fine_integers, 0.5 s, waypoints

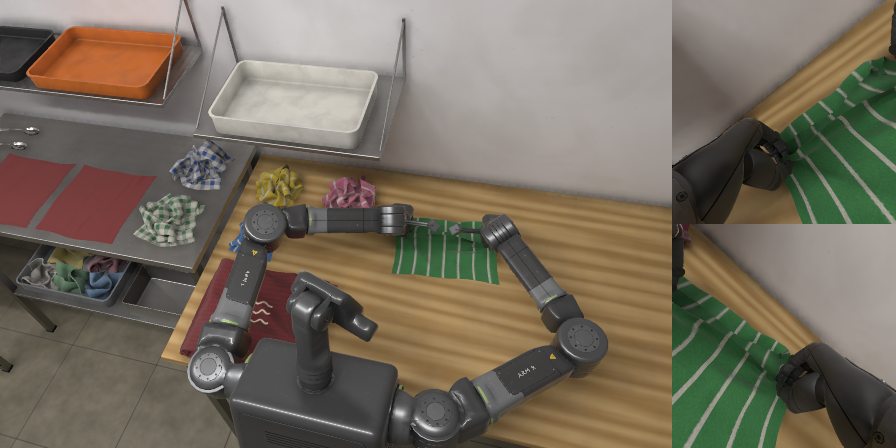R 654 -275 31, 3 0 -100, 100 7 3, 0, tips 17 46 121, 21 58 125, 4 56 124, -12 54 121, -28 56 109. L 646 -55 31, 3 0 -100, -100 -4 -3, 0, tips 17 -42 122, 22 -57 125, 4 -58 124, -12 -54 122, -27 -56 110. Base. Camera -302 -254 1293, 58 24 -78, 27 -96 -10
65405,-27502,3076,21258,22855,341,0,1666,4629,12054,2111,5807,12487,366,5570,12374,-1242,5381,12150,-2756,5576,10946,64602,-5482,3102,-22491,21649,-321,0,1652,-4246,12187,2150,-5667,12477,363,-5759,12419,-1236,-5367,12181,-2734,-5566,10953,0,0,0

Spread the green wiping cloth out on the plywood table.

64918,-27842,9198,21035,22984,378,0,1738,5581,11632,2029,4833,12115,420,5437,12270,-1242,5323,12150,-2746,5616,10947,64085,-5840,9122,-22424,21591,-397,0,1693,-5548,11644,2030,-4704,12148,413,-5438,12308,-1237,-5360,12183,-2730,-5560,10954,2,-3,-1
